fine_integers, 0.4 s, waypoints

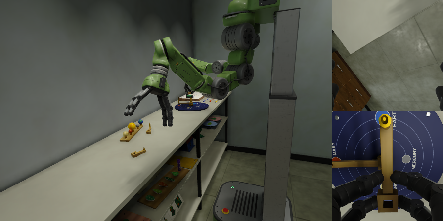R 547 -402 137, -1 1 -100, -100 1 1, 6, tips 18 -11 144, 18 11 143, -18 18 145, -18 -18 145. L 293 675 246, 4 49 -87, -54 -72 -44, 126, tips 18 74 147, 18 -74 147, -18 -74 147, -18 74 147. Base. Camera -65 1216 437, 46 -85 -25, -89 -46 -7
54731,-40214,13690,22125,-22272,-154,642,1813,-1117,14363,1842,1125,14322,-1842,1751,14509,-1842,-1786,14515,29283,67458,24634,-25199,7534,1454,12610,1842,7400,14658,1842,-7408,14653,-1842,-7408,14653,-1842,7407,14654,0,0,0

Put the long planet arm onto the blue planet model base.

55391,-42796,13355,22206,-22249,-58,0,1814,1284,12958,1842,-2277,12121,-1842,-2449,11813,-1842,2413,11818,29284,67443,24640,-25199,7532,1464,12610,1842,7400,14657,1842,-7409,14653,-1842,-7408,14653,-1842,7408,14653,5,23,1
